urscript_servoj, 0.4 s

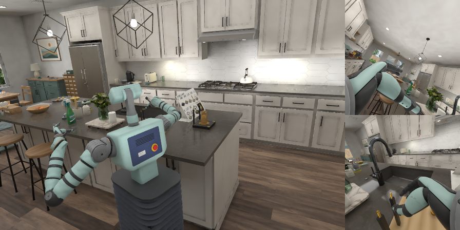R joints 40 77 -13 73 75 -55 96, 630 -568 194, 69 38 -62, 48 -88 0, 15, tips 13 20 104, 13 59 105, 6 36 62. L joints 10 52 19 140 53 -40 104, 441 245 307, 53 -84 -6, -78 -46 -42, 81, tips 13 10 103, 18 -89 104, 3 -89 105. Torso joints 256. Base. Camera -1009 711 786, 67 -67 -31, -72 -69 -6
servoj([0.7065, 1.3380, -0.2242, 1.2700, 1.3067, -0.9642, 1.6794]) # right
rq_move(207) # right
set_thumb([0.013, 0.020, 0.104]) # right
set_index([0.013, 0.059, 0.105]) # right
set_middle([0.006, 0.036, 0.062]) # right
servoj([0.1737, 0.9049, 0.3259, 2.4522, 0.9246, -0.6997, 1.8146]) # left
rq_move(0) # left
set_thumb([0.013, 0.010, 0.103]) # left
set_index([0.018, -0.089, 0.104]) # left
set_middle([0.003, -0.089, 0.105]) # left
set_torso([0.256])
set_base([0.000, 0.000, 0.0000])

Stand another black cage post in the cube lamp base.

servoj([0.7248, 1.2713, -0.2398, 1.1709, 1.2762, -0.8848, 1.5851]) # right
rq_move(208) # right
set_index([0.012, 0.058, 0.105]) # right
servoj([0.1725, 0.9047, 0.3271, 2.4534, 0.9247, -0.6994, 1.8146]) # left
